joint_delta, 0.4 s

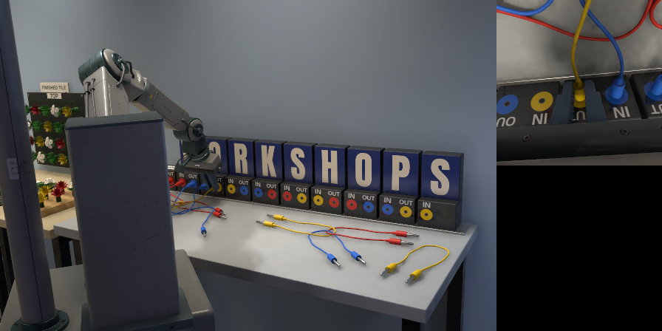R joints -4 52 -42 90 43 28 -4, 651 -299 929, 30 -33 -89, 76 65 1, 12. Torso joints 544. Base. Camera -926 22 1371, 94 -26 -23, -28 -96 -5

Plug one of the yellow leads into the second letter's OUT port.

R514512501475500504502488 B500500500
